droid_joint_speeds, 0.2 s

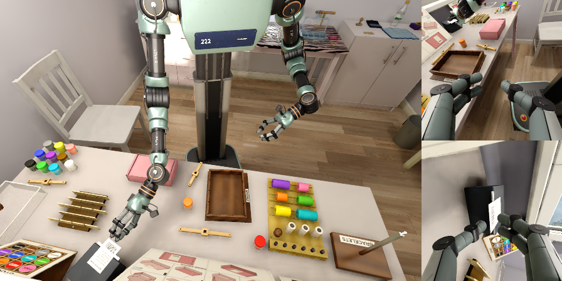R joints 11 8 57 -77 -35 99, 611 -454 88, 70 -63 -34, 25 -22 94, 17, tips 0 -17 145, 12 17 146, -12 17 146. L joints -28 28 112 83 -71 -12, 298 150 151, 11 -84 -54, -98 0 -21, 29, tips 0 24 145, 12 -23 147, -12 -23 146. Torso joints 805. Base. Camera 888 -198 817, -66 13 -74, 18 98 1

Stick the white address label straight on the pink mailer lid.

[0.23, 0.05, -0.40, -0.22, 0.09, 0.29, 0.93, 0.000, -0.003, 0.003, 0.000, 0.003, 0.004, 0.000, 0.002, 0.004, 0.00, 0.00, 0.00, 0.00, 0.00, 0.00, 0.77, 0.000, 0.000, 0.000, 0.000, 0.000, 0.000, 0.000, 0.000, 0.000, 0.000, 0.000, 0.000, 0.00]
